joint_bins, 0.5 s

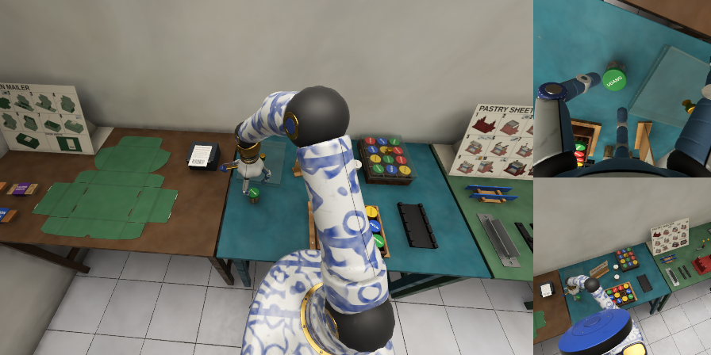R joints -23 41 10 99 -10 41 51, 476 249 100, 0 0 -100, 97 -22 0, 115, tips 0 -43 146, 97 56 128, -37 22 146. Torso joints 581. Base. Camera 12 157 795, 58 5 -81, 8 -100 0

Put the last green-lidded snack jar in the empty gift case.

124 132 127 123 128 129 131 207 128 129 128 128 128 128 128 128 128 128 128 128 128
